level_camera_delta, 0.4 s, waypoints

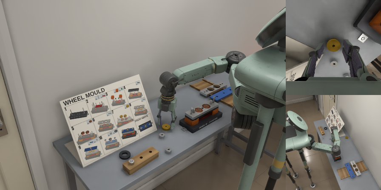R 121 831 1136, 0 100 0, 93 0 -36, 57. Base. Camera 865, 0 50 86, 100 0 0

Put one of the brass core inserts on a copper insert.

R501513499500500500500 B500500500
